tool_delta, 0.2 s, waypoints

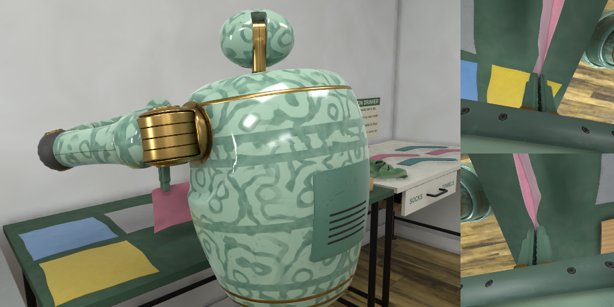R -73 280 1133, -1 100 0, -63 0 78, 2. L -198 279 1033, 0 100 1, 63 1 -78, 2. Base. Camera 466, -1 18 98, 100 3 0

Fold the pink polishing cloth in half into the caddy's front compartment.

R500500499500500500498 L500500499500500500498 B500500500
